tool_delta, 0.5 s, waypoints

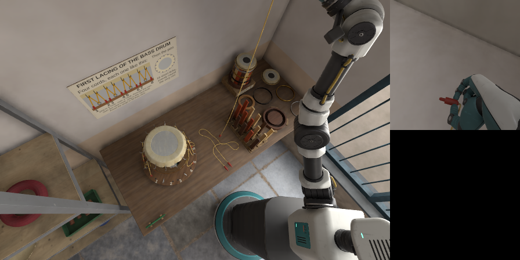R 195 278 518, -76 35 55, -28 -94 20, 2, tips 17 34 106, 20 57 108, 6 45 63, -10 43 56, -22 42 51. Base. Camera 1405, 3 92 38, 100 -3 0

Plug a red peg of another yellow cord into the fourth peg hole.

R500501502500500500498t501504498i500496498m500499501r500500500l500500500 B500500500
